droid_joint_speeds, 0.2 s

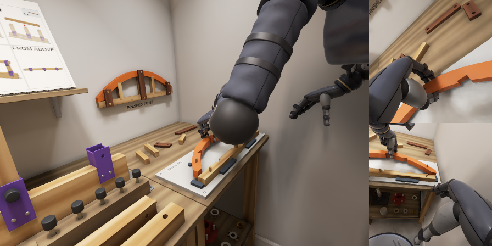R joints -20 7 -35 136 10 -75 11, 268 37 130, -16 34 -93, 86 51 4, 96, tips 15 -12 123, 21 106 124, 4 106 125, -13 107 122, -28 104 102. L joints -24 28 3 123 -5 -81 65, 348 390 45, -2 -2 -100, -63 -78 3, 21, tips 14 -28 124, 23 -64 125, 5 -65 125, -10 -43 56, -22 -42 51. Torso joints 758. Camera -374 466 327, 96 4 -28, 2 -100 -7

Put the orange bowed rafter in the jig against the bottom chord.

[0.00, 0.00, 0.00, 0.00, 0.00, 0.00, 0.00, 0.00, 0.000, 0.000, 0.000, 0.000, 0.000, 0.000, 0.000, 0.000, 0.000, 0.000, 0.000, 0.000, 0.000, 0.000, 0.000, -0.07, -0.05, -0.02, -0.05, -0.09, 0.16, 0.06, 0.93, 0.000, 0.000, 0.000, 0.000, 0.000, 0.000, 0.000, 0.000, 0.000, 0.000, 0.000, 0.000, 0.000, 0.000, 0.000, 0.000]
